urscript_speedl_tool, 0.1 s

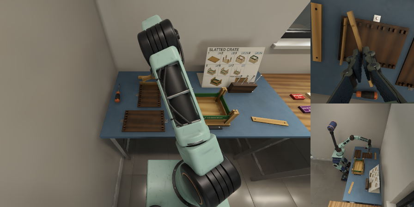R -15 515 653, -1 100 1, 43 1 -90, 5. Base. Head 0 53. Camera 689, 0 79 61, 100 0 0

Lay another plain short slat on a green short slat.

speedl(in_tool([0.034, 0.133, -0.081, 0.01, -0.05, -0.71]), a=5)
rq_move(255)
set_base([0.000, 0.000, 0.00])
set_head([0.00, 0.00])
